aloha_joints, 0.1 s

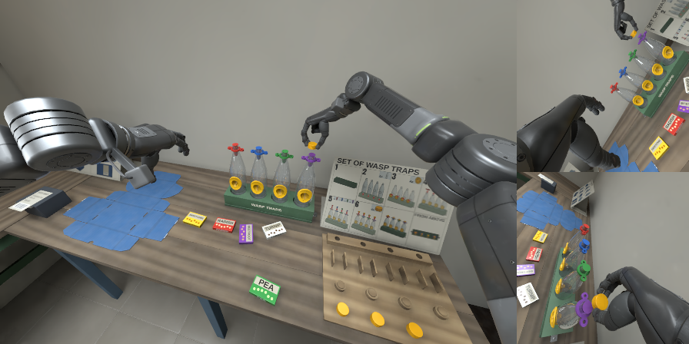R joints 101 25 -87 42 109 -70 -31, 663 -192 342, 0 0 -100, 69 72 0, 25, tips 15 27 124, 24 66 125, 6 67 125, -10 42 57, -22 41 52. L joints 98 64 -70 129 62 -75 31, 454 222 396, 42 18 -89, -82 50 -28, 85, tips 14 3 124, 24 -97 125, 6 -97 125, -10 -40 66, -22 -39 60. Torso joints 357. Base. Head 0 36. Camera 83 1 644, 80 0 -59, 0 -100 0
[1.709, 1.119, -1.227, 2.250, 1.090, -1.309, 0.540, 0.89, 0.014, 0.003, 0.124, 0.024, -0.097, 0.125, 0.006, -0.097, 0.125, -0.010, -0.040, 0.066, -0.022, -0.039, 0.060, 1.759, 0.442, -1.514, 0.730, 1.904, -1.218, -0.534, 0.26, 0.015, 0.027, 0.124, 0.024, 0.066, 0.125, 0.006, 0.067, 0.125, -0.010, 0.042, 0.057, -0.022, 0.041, 0.052, 0.357, 0.000, 0.000, 0.000, 0.002, 0.627]

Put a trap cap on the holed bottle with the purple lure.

[1.639, 0.999, -1.275, 2.263, 0.914, -1.234, 0.512, 0.89, 0.015, 0.003, 0.124, 0.024, -0.097, 0.125, 0.006, -0.097, 0.125, -0.010, -0.040, 0.065, -0.021, -0.039, 0.060, 1.759, 0.443, -1.514, 0.732, 1.904, -1.218, -0.533, 0.10, 0.015, 0.033, 0.123, 0.023, 0.064, 0.125, 0.006, 0.063, 0.124, -0.010, 0.042, 0.057, -0.021, 0.041, 0.053, 0.357, 0.000, 0.000, 0.000, 0.004, 0.629]
